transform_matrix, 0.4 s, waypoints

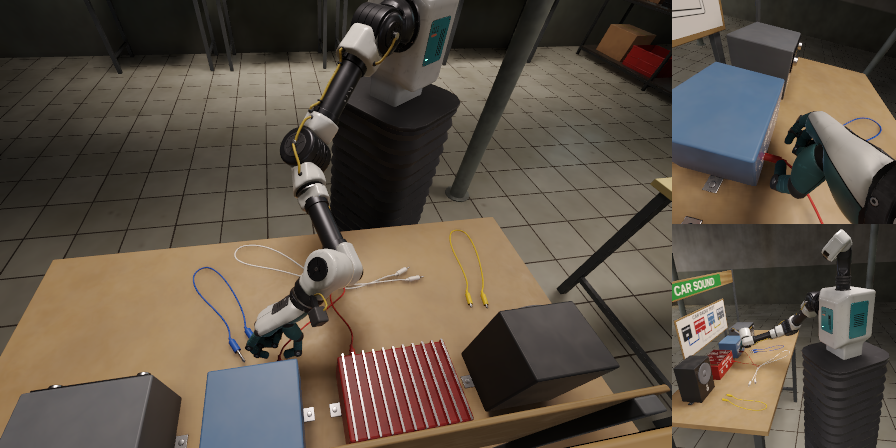R 314 -751 61, 33 -28 -90, -65 -76 0, 16, tips 17 26 107, 17 68 108, 7 44 73, -10 41 63, -22 39 58. Base. Camera 544 -835 716, -47 48 -74, 69 73 3
matrix: 0.682 -0.655 0.326 0.314 -0.591 -0.756 -0.281 -0.751 0.430 -0.001 -0.903 0.061; gripper: 0.016; thumb: 0.017 0.026 0.107; index: 0.017 0.068 0.108; middle: 0.007 0.044 0.073; ring: -0.010 0.041 0.063; little: -0.022 0.039 0.058
base: 0.000 0.000 0.000

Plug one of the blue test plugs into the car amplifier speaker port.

matrix: 0.683 -0.654 0.325 0.312 -0.591 -0.756 -0.281 -0.751 0.430 0.000 -0.903 0.062; gripper: 0.015; ring: -0.010 0.041 0.065; little: -0.022 0.040 0.059
base: 0.010 0.003 -0.056
